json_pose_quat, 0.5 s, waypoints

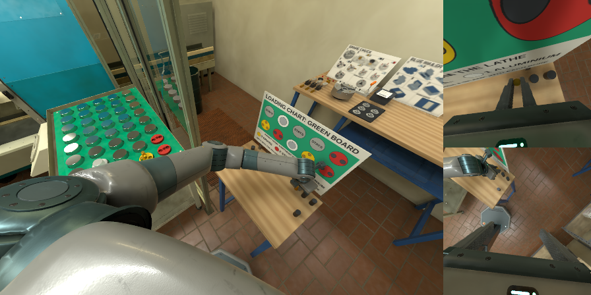R 333 -361 484, 0 0 -100, 0 -100 0, 128. L 607 -173 35, 31 -22 -93, -58 -81 0, 19. Base. Head 25 50. Camera 125 29 763, 58 27 -77, 42 -91 0
{"right": {"position": [0.333, -0.361, 0.484], "rotation": [0.002, -1.000, 0.000, 0.000], "gripper": 0.128}, "left": {"position": [0.607, -0.173, 0.035], "rotation": [0.058, 0.934, -0.300, 0.184], "gripper": 0.019}, "base": [0.000, 0.000, 0.000], "head": [0.437, 0.871]}

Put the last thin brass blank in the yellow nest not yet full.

{"left": {"position": [0.599, -0.161, 0.110], "rotation": [0.059, 0.934, -0.300, 0.185], "gripper": 0.000}}
